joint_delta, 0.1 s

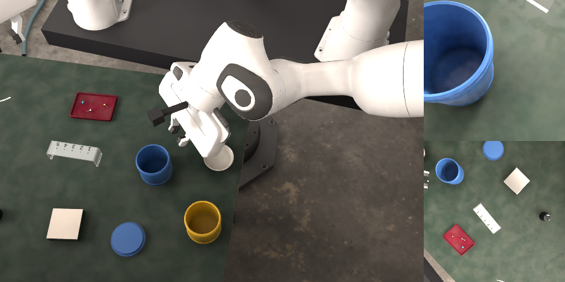R joints -54 -32 57 120 35 75 115, 541 -206 372, 11 12 -99, 83 -55 2, 80. L joints 136 -65 -108 142 -127 43 -104, 434 16 38, 42 -39 -82, -68 -73 0, 22. Camera 834 228 841, -44 -15 -88, -27 96 -3

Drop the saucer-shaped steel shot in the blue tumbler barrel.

L504497496497496501502500
